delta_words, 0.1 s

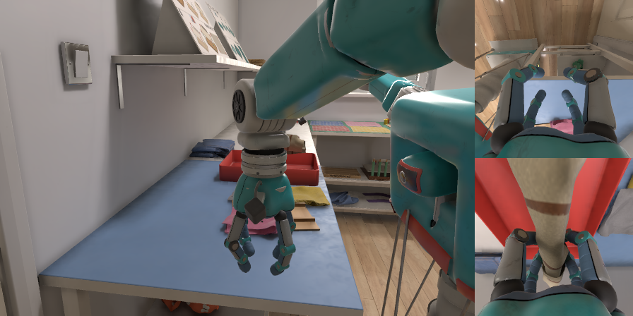R 126 243 1198, -22 97 5, -82 -16 -56, 25, tips 0 -19 121, 14 0 120, 0 20 123, -21 0 124. L 36 251 421, 1 100 -1, -82 0 -57, 43, tips 0 29 123, 28 0 123, 0 -28 123, -28 0 123. Base. Camera 371, 0 24 97, 100 0 0

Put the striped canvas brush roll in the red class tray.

R right 2 down 7 away 7 tipaway 0 close 14t500505498i491500496m500483492r518500492 L right 0 open 1t500501500i500500500m500499500r500500500 B500500500
